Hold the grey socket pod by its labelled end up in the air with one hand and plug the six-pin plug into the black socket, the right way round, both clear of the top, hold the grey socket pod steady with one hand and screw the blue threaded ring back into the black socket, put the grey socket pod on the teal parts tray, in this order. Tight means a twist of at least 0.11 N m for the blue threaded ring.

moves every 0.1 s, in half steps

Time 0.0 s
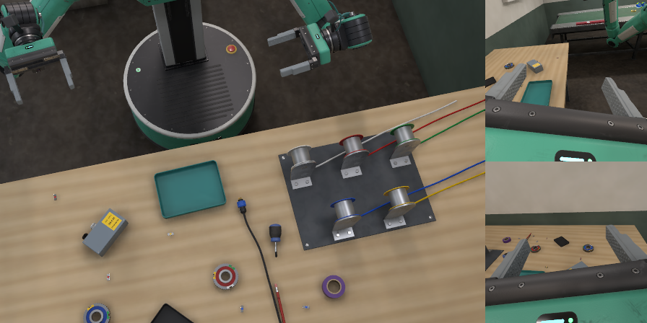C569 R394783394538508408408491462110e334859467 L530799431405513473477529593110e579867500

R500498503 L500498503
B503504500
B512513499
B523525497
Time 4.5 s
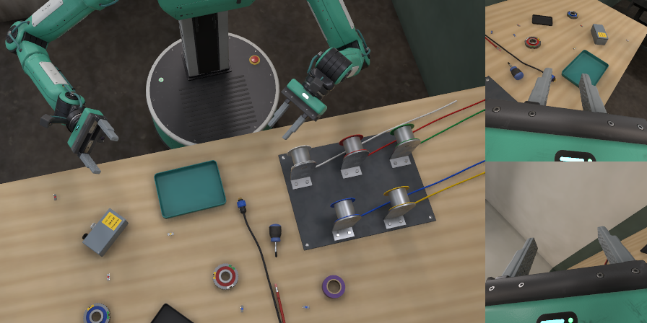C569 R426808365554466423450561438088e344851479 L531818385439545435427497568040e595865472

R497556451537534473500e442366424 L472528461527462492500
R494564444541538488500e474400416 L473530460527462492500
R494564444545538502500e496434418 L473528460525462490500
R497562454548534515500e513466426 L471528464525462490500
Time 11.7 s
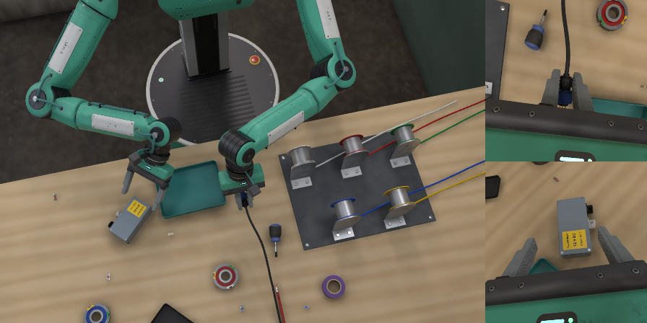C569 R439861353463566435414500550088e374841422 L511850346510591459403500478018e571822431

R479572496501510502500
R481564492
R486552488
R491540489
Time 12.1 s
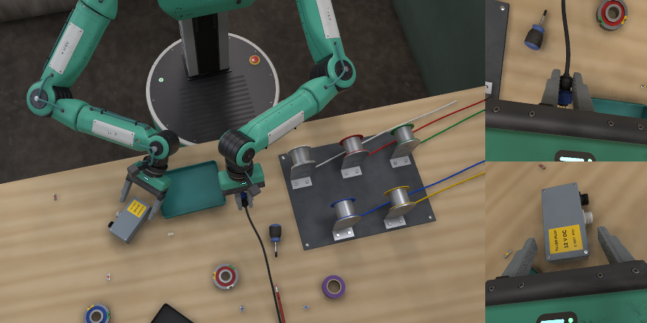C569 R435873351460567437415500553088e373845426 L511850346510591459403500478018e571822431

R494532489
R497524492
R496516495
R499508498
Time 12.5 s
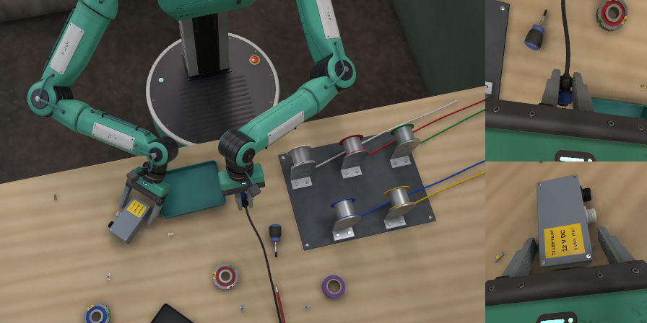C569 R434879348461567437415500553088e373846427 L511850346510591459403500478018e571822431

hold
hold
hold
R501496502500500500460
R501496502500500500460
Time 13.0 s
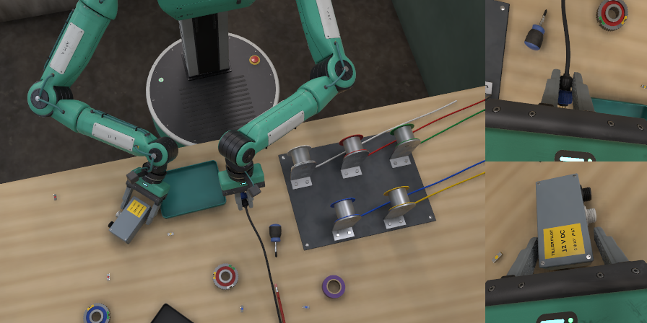C569 R434879348461567437415500553067e373846427 L511850346510591459403500478018e571822431

R501496502500500500460
R502498503500500500490
R502496503500500500490
R502496503500500500490
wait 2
R501488502
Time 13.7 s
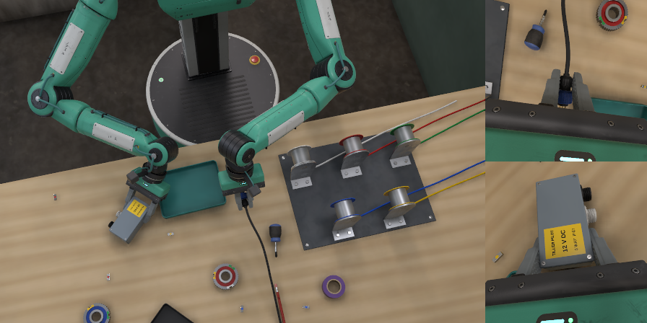C569 R434879348461567437415500553060e373846427 L511850346510591459403500478018e571822431

R500462503
R502430503
R511396507
R524382514500498500500
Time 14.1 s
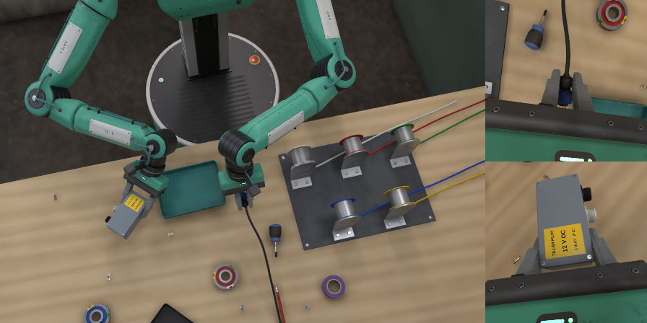C569 R435863349461567437415500553060e373842424 L511850346510591459403500478018e571822431

R551384526497492500500
R574402535494484499500 L502488503
R590420539493472498500 L502464503
R596434541490462497500 L500434503500502503500
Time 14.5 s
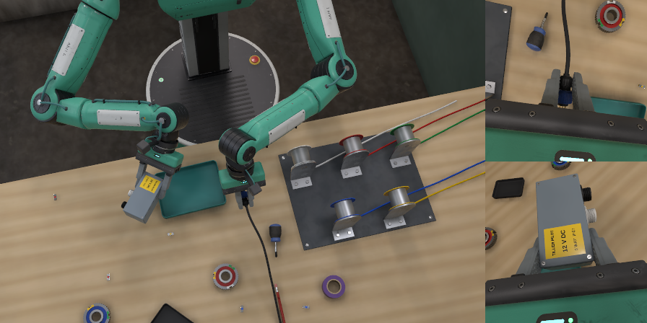C569 R450844356472565429408503539060e379838417 L511846346509591459403500478018e571820431

R595442539489456496500 L497404502502504506500
R594446535489454496500 L497386502503506513500
R594450528489452496500 L500384503503512526500
R596450521489450496500 L507392502505518535500
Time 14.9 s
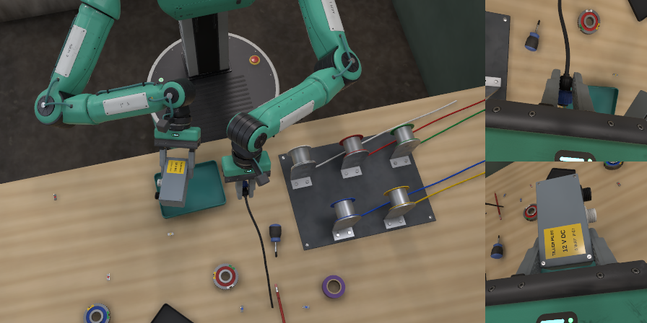C569 R470834363500560420400508505060e383835413 L511823346494592460402487484018e572811429

R596452515488450494500 L520404502505522542500
R594454512488450494500 L531414504505524545500
R592454516488450494500 L542424502506524546500e533506512
R589452521488450494500 L548434503506524546500e527510512
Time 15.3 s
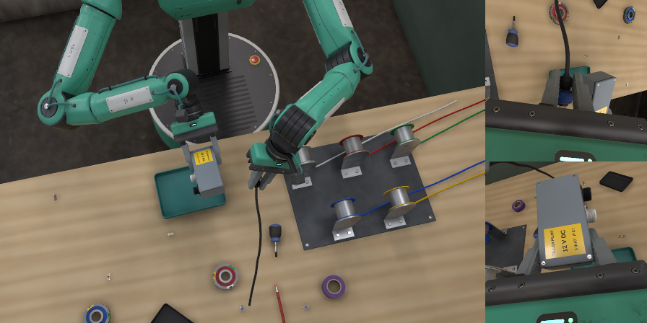C569 R489824366531553421405511469060e387833411 L517806346459586468410457500018e579808431

R588450530488450494500e515494490 L552438504506524546500e522508508
R584450538488450494500e514496492 L557438504505524545500
R582448545488450494500 L558438505505524545500
R580448552488452494500 L555440518506522543500
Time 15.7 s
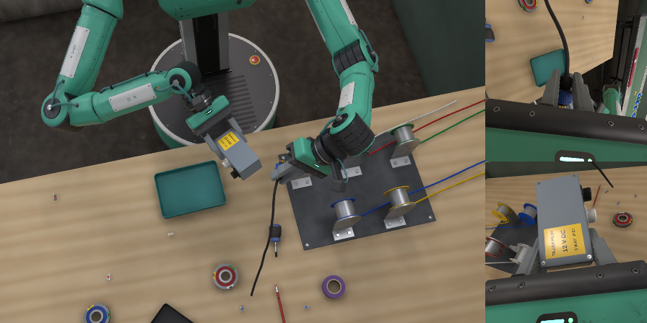C569 R504816373557546432420510441060e390830408 L528794346432571479427433511018e584809433

R580446562488452494500 L545448544506522543500
R578446569489454496500 L525470567506520539500
R578444579491456495500 L498496578504516530500
R574446577492462496500e549484479 L479514573503512520500
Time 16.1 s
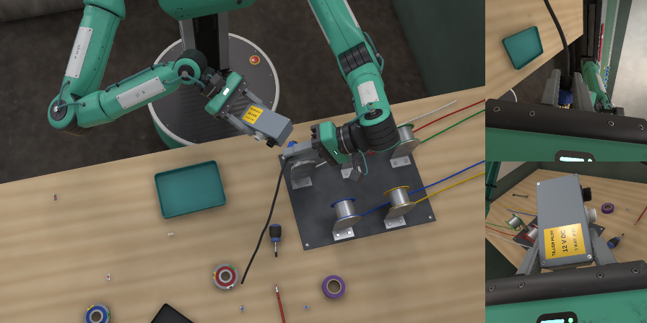C569 R521805387578539451444507417060e396825404 L534788358414550492450415517018e589817436

R563456560495472497500 L475518558503508510500
R547468537496484498500 L481514541501504504500
R522484515498492497500 L489506522
R505492506
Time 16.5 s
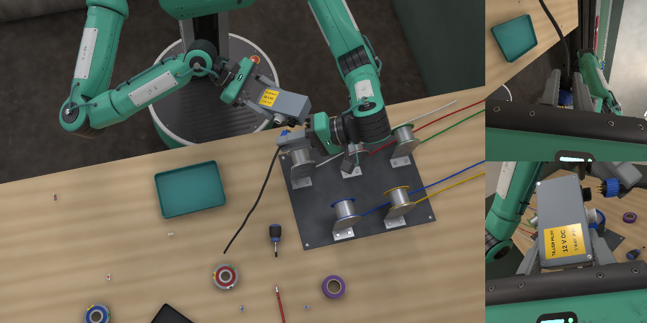C569 R531798395585536461457505410060e405823401 L530791367411545495455413518018e590826440

R497498502
hold
hold
hold
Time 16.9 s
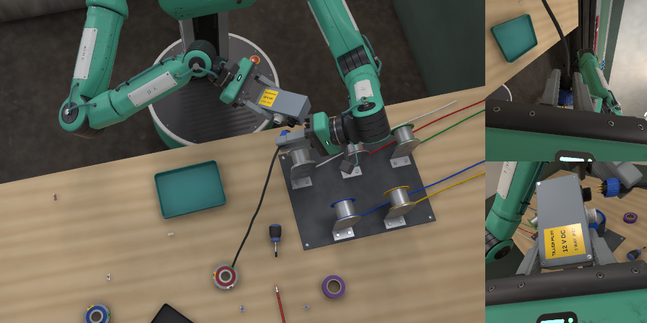C569 R531798395585536462457505410060e404823401 L530791367411545495455413518018e590826440

L501498504
R497498502
hold
L498496504
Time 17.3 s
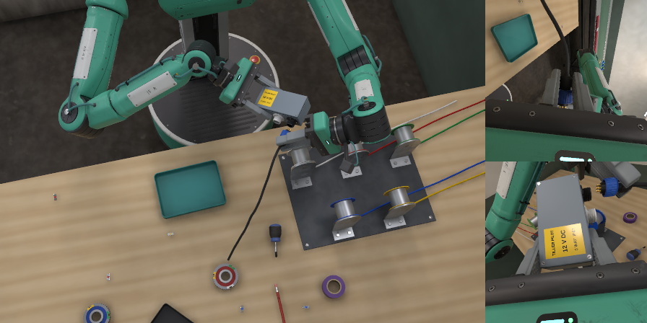C569 R530798395585536461457505410060e404823401 L530791367411545495455413518018e590826440

hold
hold
L500498503
L501498504501496507500e494516502
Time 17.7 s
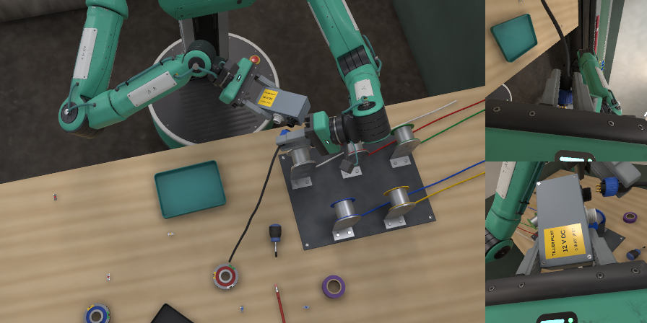C569 R530798395585536461457505410060e404823401 L530791367411545495455413518018e590826440

L503500510501486520500
L503500513500484523500
L503498510501490514500
hold
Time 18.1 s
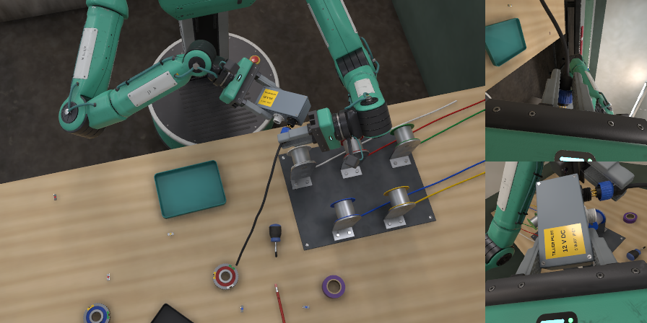C569 R531798395585536461457505410060e404823401 L531791369407534488464408514018e591835444

hold
hold
hold
hold
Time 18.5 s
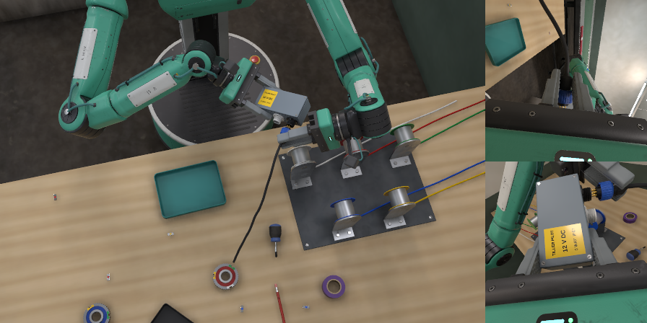C569 R530798395585536461457505410060e404823401 L530791368407534488464408514018e590835444

hold
hold
hold
L500498503
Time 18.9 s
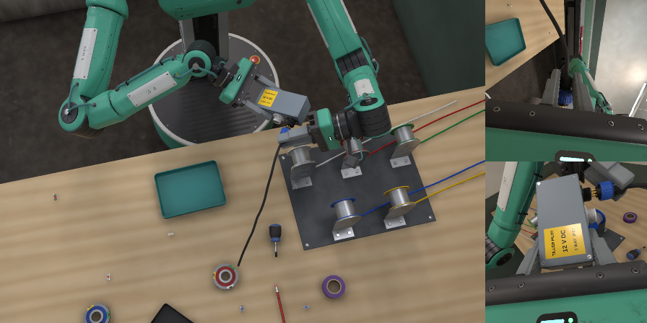C569 R530798395585536461457505410060e404823401 L530791368407534488464408514018e590835444

hold
hold
hold
hold
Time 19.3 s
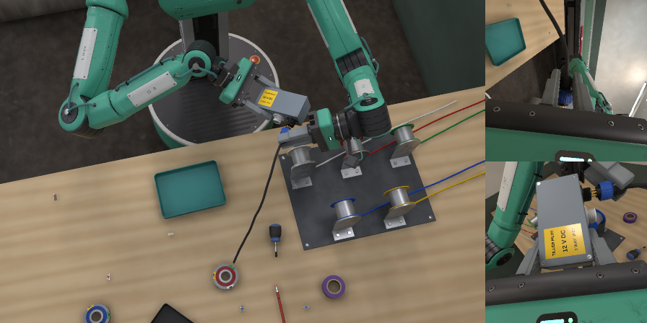C569 R530798395585536461457505410060e404823401 L530791368407534488464408514018e590835444

hold
hold
hold
hold
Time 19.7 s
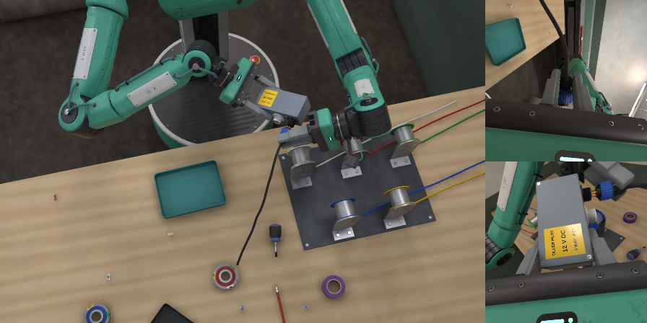C569 R530798395585536461457505410060e404823401 L530791368407534488464408514018e590835444

L502498506498500501500
L503498510497502502500
L504498512
L503498510
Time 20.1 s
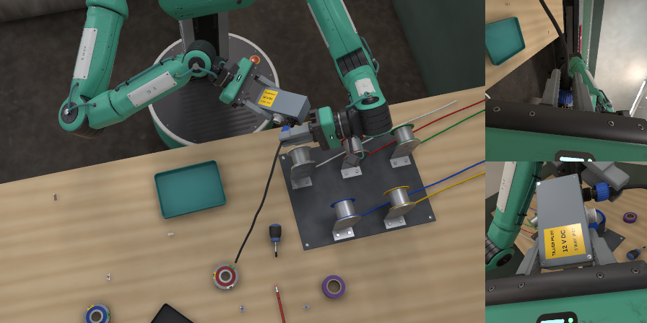C569 R530798395585536461457505410060e404823401 L531791370406533488465407515018e591836445

L503498508
L504496505499500498500
L501494504500500500500
L499494506501500504500
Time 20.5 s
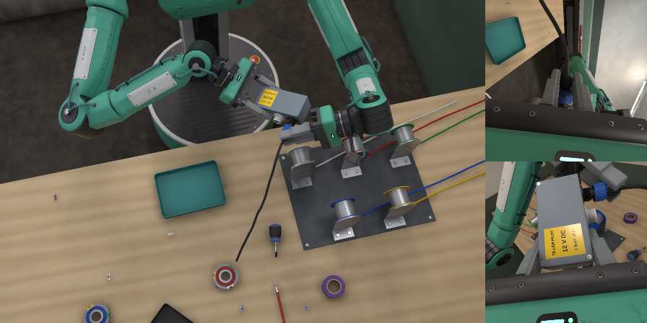C569 R530798395585536462457505410060e404823401 L532791370406533488465407515018e592836445

L498498507502500506500
L498500507501500502500
L501502507499500496500
L504502505497500492500
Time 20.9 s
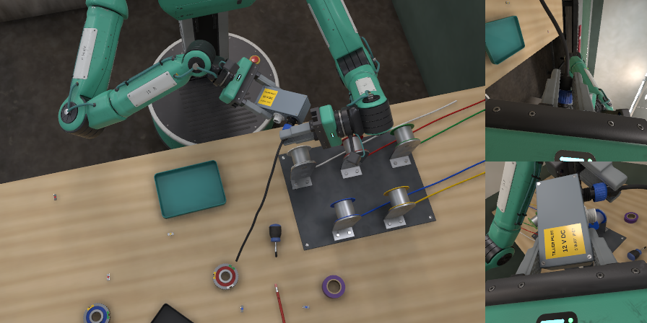C569 R530798396585537462458505409060e404823401 L532791371406533488465407515018e592837445

L504498505
L504496505
L503496508501498504500
L502496509503498508500
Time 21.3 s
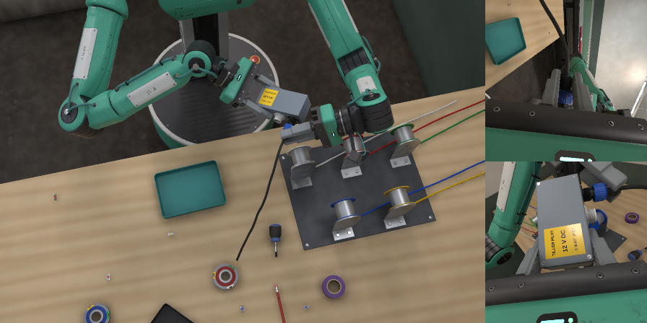C569 R531798396585536463459505409060e404823401 L532791371406533486466407515018e592837446

L503496510503500508500
L504496512502500503500
L506496511498500494500
L506496511494500489500
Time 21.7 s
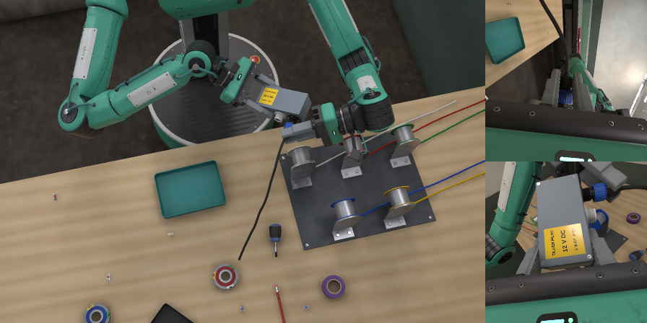C569 R531798397586536464460505409060e404823401 L533791372407533485465408515018e593837447

L506496513496500495500
L507496515502500503500
L508496514504500505500
L508496514
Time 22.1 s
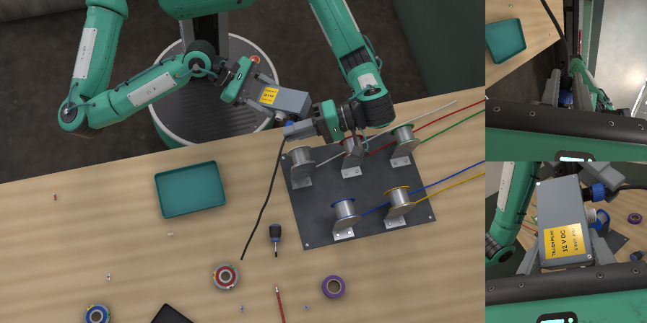C569 R531798397586536465461505408060e404823401 L533791373407533484465407514017e594838447

L507496515
L507496515500500500500
hold
L507496512
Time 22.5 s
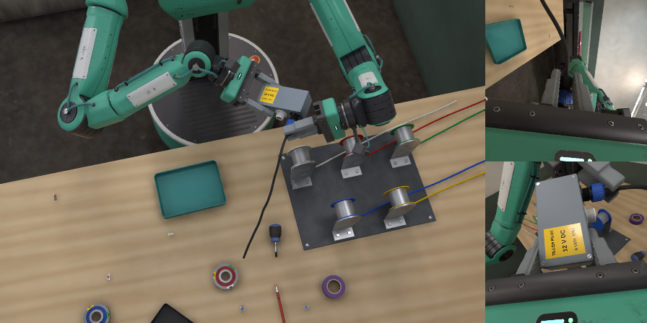C569 R531798398587536466462504408060e404823401 L534791373407533482465407514017e595839448

hold
hold
L504496512
hold
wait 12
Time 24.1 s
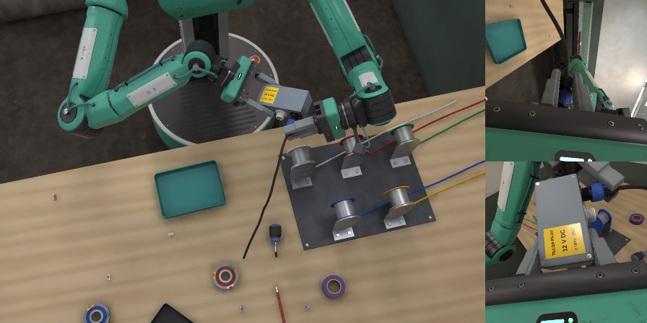C569 R531798398587536466462504408060e404823401 L534791374407533482465407514017e595839448

L501496504502502503500
L497498500505502506500
L496498498506502508500
L497498500505502506500
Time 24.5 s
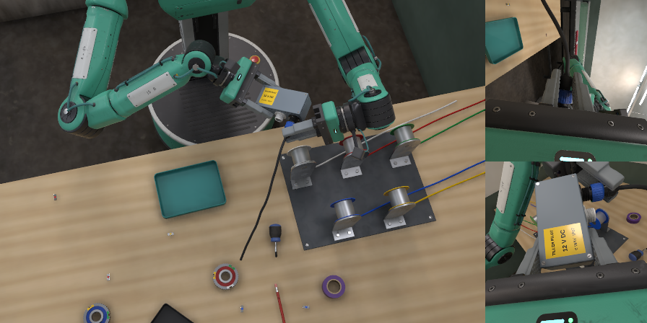C569 R531798396586537464460505409060e404823401 L533791372406530484468406511017e594839448

L500496503502502503500
L499496506500502497500
L501496507498502494500e495494494
L502496506497502492500
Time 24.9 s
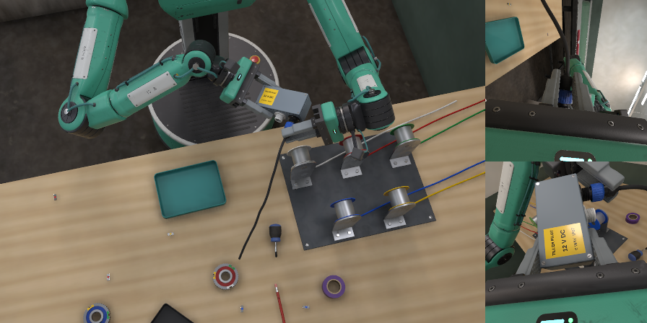C569 R531798396586536463459505409060e404823401 L533791372407532484466407512017e593838447

L502498506497502492500
L502498506497502492500
L502498506497502492500
L502498506498500494500
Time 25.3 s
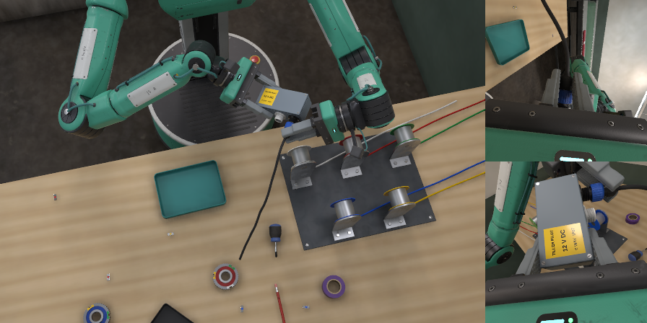C569 R531798396586536463459505409060e404823401 L533791372408536484461409514017e593837446

L502498506500500500500
L503498508501500504500
L505498509502500506500
L507496512
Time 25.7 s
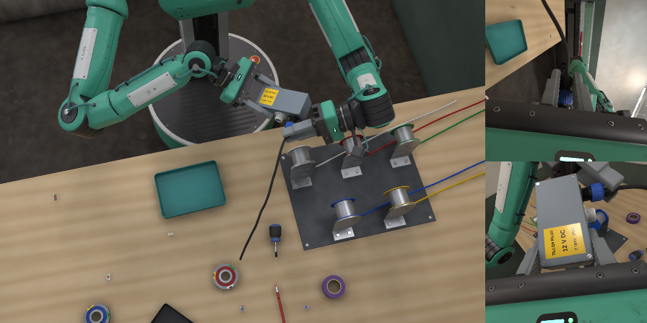C569 R531798396586536464460505409060e404823401 L533791372407534483464408513017e594838447

L507496515501500502500
L507494515
L508496514
L507496512500500500500
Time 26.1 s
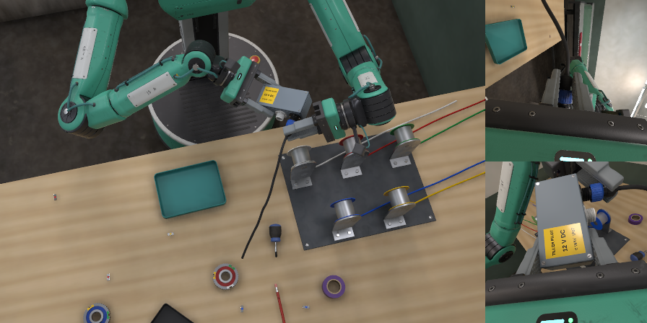C569 R531798397587536465461505408060e404823401 L534791373408534482464407512017e594839448

L507496512
hold
R493498488
hold
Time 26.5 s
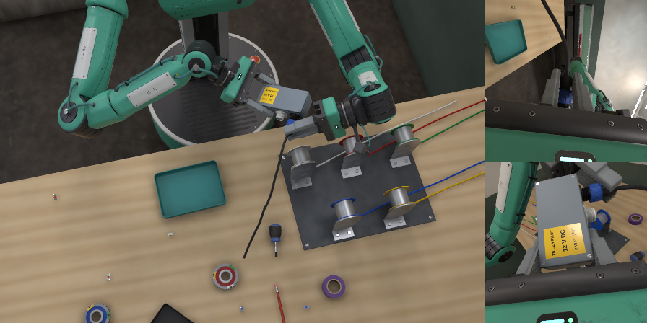C569 R531798397587536465461504408060e404823401 L534791374408534481464408512017e595839448

hold
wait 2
L503496508
L501496504497502500500
L503496508
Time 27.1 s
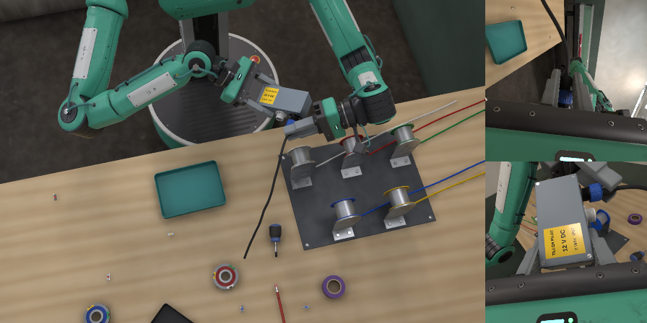C569 R531798397586536465461505408060e404823401 L534791373408533481464408513017e595839448

L507496512
L510496515500500500500
L510496515
hold
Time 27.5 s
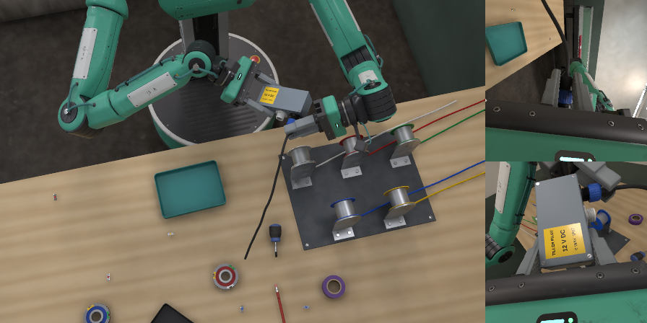C569 R531798397587536465461504408060e404823401 L535791374408533479464408513017e595839449

hold
hold
hold
hold
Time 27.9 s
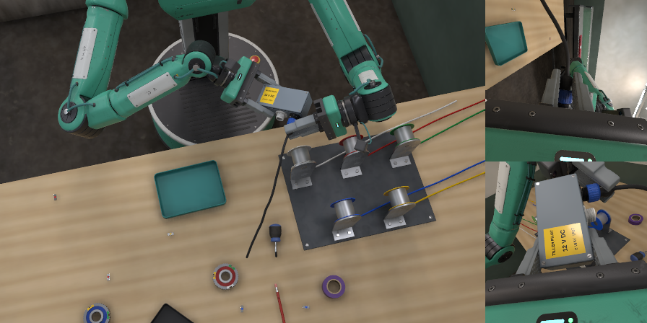C569 R531798397587536465461504408060e404823401 L535791374408533479464408513017e595839449

L498498504502506499500
L492498496500508497500
L488500492502508499500
L488500492502508499500
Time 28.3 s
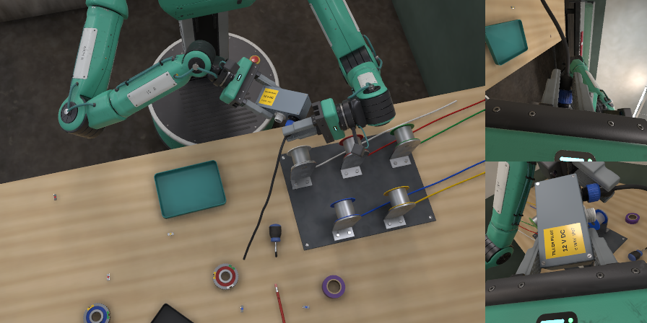C569 R531798396586536463459505409060e404823401 L533791373408534482463408514017e594838447

L492498493
L495498497
L498498501
L501498504
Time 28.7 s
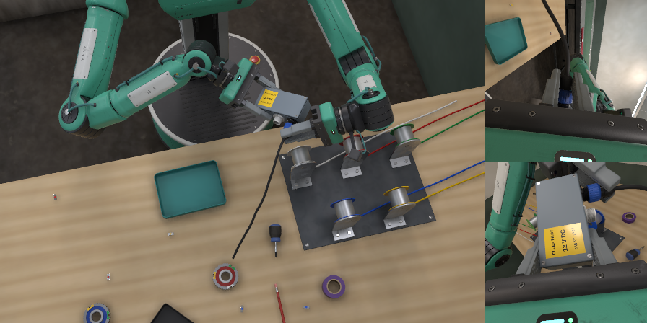C569 R530798395585536461456505410060e404823401 L532791372407535486463408514017e593836446

L501498504
hold
hold
hold
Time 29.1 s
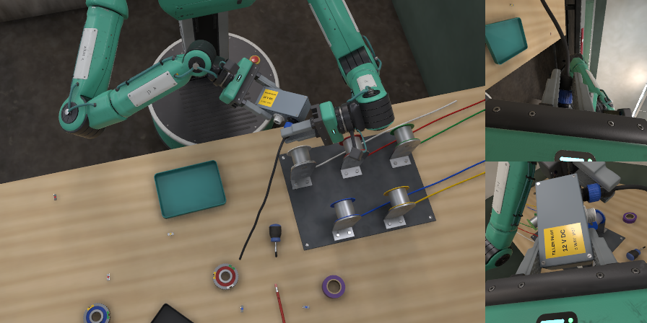C569 R530798395585536461456505410060e404823401 L533791372407535485463408514017e593837446

hold
hold
hold
hold
